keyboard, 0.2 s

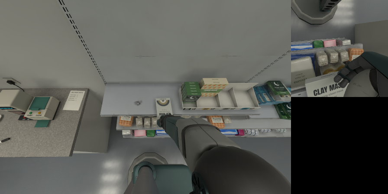R 139 703 227, 46 60 65, -63 74 -24, 35, tips 15 21 124, 21 72 125, 4 72 125. Base. Head 90 62. Camera 890, 0 88 47, 100 0 0

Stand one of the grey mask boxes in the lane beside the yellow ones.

> d2 f18 s13 i4 q14 l6
